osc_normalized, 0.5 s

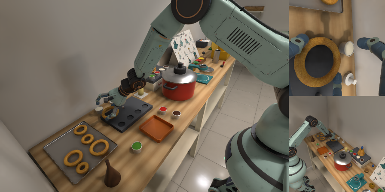R 664 155 74, 62 34 -71, 74 -55 39, 93, tips 0 -61 147, 41 24 146, -47 29 147. Base. Camera 114 500 545, 53 -64 -55, -79 -61 -5

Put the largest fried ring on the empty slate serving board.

[-0.007, -0.078, -0.004, 0.025, -0.002, -0.001, -0.06, 0.000, -0.004, 0.002, 0.002, 0.001, 0.002, 0.004, -0.001, -0.002, 0.000, 0.000, 0.000]
